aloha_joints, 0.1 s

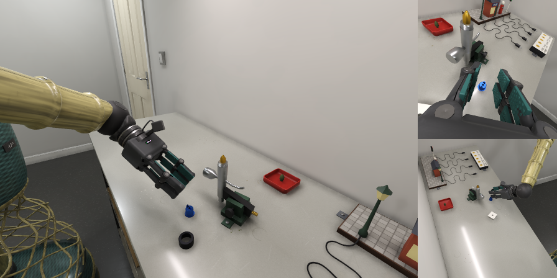R joints 138 52 36 128 -128 -84 -62, 709 -391 942, 60 -55 -58, -68 -73 -1, 36. Torso joints 503. Camera 655 -761 1225, 30 86 -42, 95 -32 1
[2.410, 0.909, 0.622, 2.237, -2.233, -1.458, -1.080, 0.32, 0.503]

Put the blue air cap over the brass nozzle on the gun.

[2.357, 0.902, 0.614, 2.239, -2.276, -1.457, -1.034, 0.32, 0.504]
